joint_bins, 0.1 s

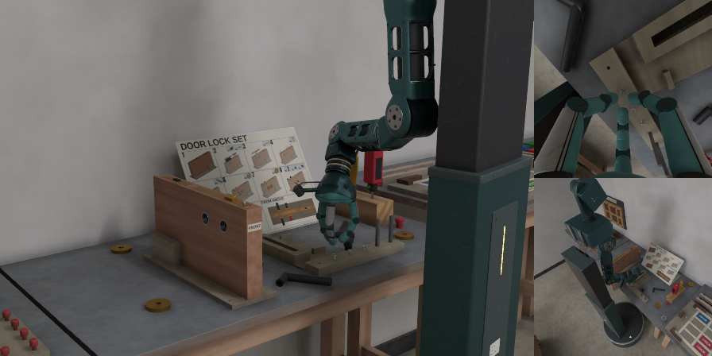R joints 21 -15 94 30 -106 49, 240 -5 77, 1 0 -100, 36 -93 1, 18, tips 0 -17 152, 15 9 152, -15 9 152. Torso joints 837. Base. Camera -689 1244 592, 66 -72 -23, -74 -68 0

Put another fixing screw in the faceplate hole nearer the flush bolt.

128 129 125 128 130 127 31 128 128 128 128 128 128 128 128 128 128 128 128 128
